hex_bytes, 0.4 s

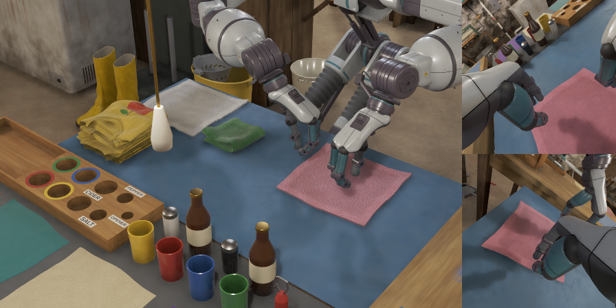R 159 937 1459, 0 100 1, 75 1 -66, 4, tips 21 46 153, 30 70 155, 6 70 154. L 257 918 1295, 2 100 2, 75 -3 66, 28, tips 22 -34 154, 30 -82 155, 6 -82 154. Base. Camera 1805, -2 55 84, 100 3 0

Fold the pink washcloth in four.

8169089B4800800800F77800800800800800800800800800800800800800800800C3B800800800800800800800800800800800800
